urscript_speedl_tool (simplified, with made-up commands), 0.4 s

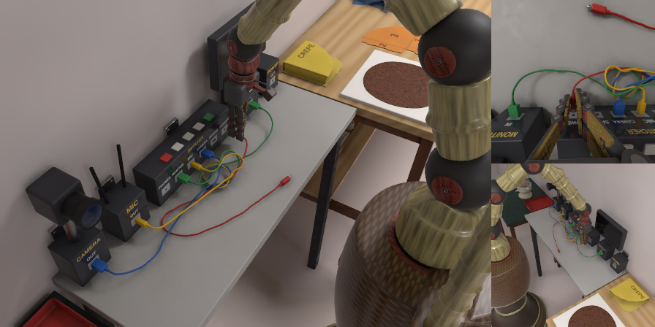R -21 854 977, -7 100 3, -50 0 -86, 11. Base. Camera 910, 0 71 71, 100 0 0

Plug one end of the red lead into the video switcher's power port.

speedl(in_tool([-0.024, -0.001, 0.002, 0.00, 0.00, -0.01]), a=5)
rq_move(255)
set_base([0.000, 0.000, 0.000])
